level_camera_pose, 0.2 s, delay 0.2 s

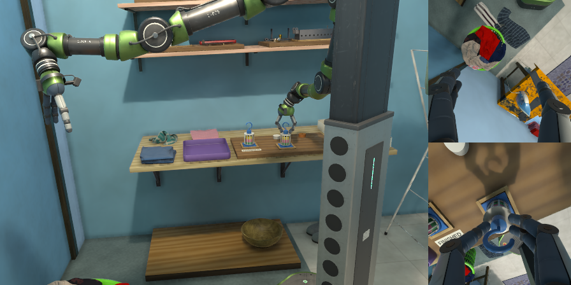R 380 553 1899, 1 100 0, 95 -1 -30, 30, tips 0 -24 145, 12 23 146, -12 23 147. L -471 243 1011, 0 100 0, 66 0 -75, 126, tips 0 75 145, 12 -74 147, -12 -74 147. Base. Camera 676, -1 30 95, 100 4 0
R595638725501600500595499470030t500500500i500500500m500500500 L382561503500600500566500425126t500500500i500500500m500500500 B500500500

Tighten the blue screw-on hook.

R595638725500600500571500570030t500501500
